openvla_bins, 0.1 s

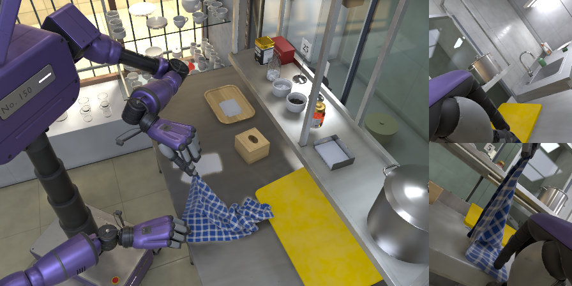R -139 413 1625, 63 40 66, 76 -49 -42, 16, tips 26 50 218, 30 107 220, 9 76 130, -17 71 116, -37 69 104. L -88 112 1453, 47 78 42, -73 7 68, 0, tips 27 -65 219, 29 -88 219, 11 -79 109, -18 -75 97, -39 -73 89. Camera 1476, -1 -69 -73

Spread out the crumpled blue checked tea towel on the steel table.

127 128 127 128 128 128 21 128 128 128 128 127 128 127 128 128 128 128 128 128 128 128 128 128 128 128 128 128 0 128 128 128 128 128 128 128 128 128 128 128 128 128 128 128
